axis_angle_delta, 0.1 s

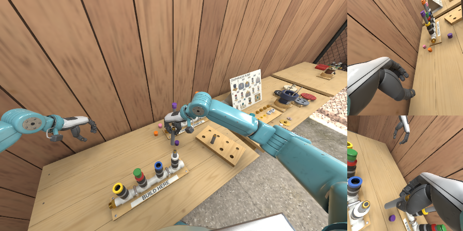R 477 -72 261, 0 0 -100, 64 77 0, 13, tips 16 30 124, 21 57 125, 4 59 125. L 530 324 257, 1 0 -100, -89 46 -1, 36, tips 15 -21 125, 21 -72 126, 4 -73 126. Base. Camera 122 -14 701, 72 -13 -68, -17 -98 0

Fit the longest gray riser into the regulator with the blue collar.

right position: -3.8 3.4 1.9; rotation: 0.44 0.86 0.26 0.2; gripper: 0.0; thumb: 0.0 0.9 -0.3; index: -0.1 -0.7 -0.2; middle: 0.0 -0.4 -0.2
left position: 0.0 0.0 0.0; gripper: 3.6; thumb: 0.0 0.0 0.0; index: 0.0 0.0 0.0; middle: 0.0 0.0 0.0
base: 0.0 0.0 0.0
